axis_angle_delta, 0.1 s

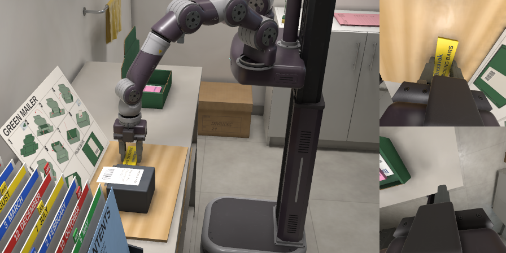R 376 -247 149, 1 0 -100, -8 -100 0, 0. L 425 503 22, 0 0 -100, 100 6 0, 40. Base. Camera 98 1845 881, 10 -87 -48, -99 -12 2

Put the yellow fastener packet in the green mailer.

left position: 0.0 -0.2 0.1; rotation: -0.96 -0.25 0.10 0.1; gripper: 3.6
base: 0.0 0.0 0.0
